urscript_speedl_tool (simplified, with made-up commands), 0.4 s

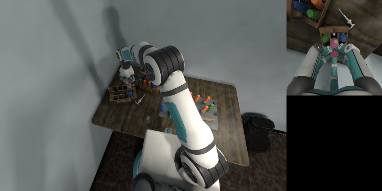R -114 714 566, 0 100 0, -73 0 -68, 18, tips 0 -17 146, 16 -5 146, 10 14 146, -10 14 145, -16 -5 146. Base. Camera 923, 0 86 52, 100 0 0

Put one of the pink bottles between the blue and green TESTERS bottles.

speedl(in_tool([0.001, -0.002, 0.044, 0.01, 0.00, 0.05]), a=5)
rq_move(250)
set_thumb([0.000, 0.000, 0.000])
set_index([0.000, 0.000, 0.000])
set_middle([0.000, 0.000, 0.000])
set_ring([0.000, 0.000, 0.000])
set_little([0.000, 0.000, 0.000])
set_base([0.000, 0.000, 0.000])
